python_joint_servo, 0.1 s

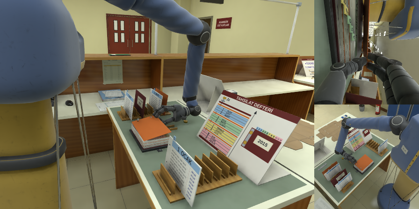R joints 63 59 -135 67 -58 97 -38, 393 -520 886, -26 96 -3, -2 3 100, 0, tips 0 -9 175, 15 8 177, -15 9 178. Torso joints 922. Base. Camera -664 -379 1333, 94 -12 -33, -12 -99 3
arm.servo_j([1.101, 1.032, -2.360, 1.166, -1.018, 1.701, -0.659])
arm.gripper.move(0.000)
arm.move_thumb(0.000, -0.009, 0.175)
arm.move_index(0.015, 0.008, 0.177)
arm.move_middle(-0.015, 0.009, 0.178)
torso.move(0.922)
base.move(0.000, 0.000, 0.000)

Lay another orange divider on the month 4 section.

arm.servo_j([1.089, 1.052, -2.309, 1.179, -1.056, 1.651, -0.663])
arm.move_thumb(0.000, 0.009, 0.166)
arm.move_index(0.015, -0.007, 0.170)
arm.move_middle(-0.015, -0.009, 0.169)
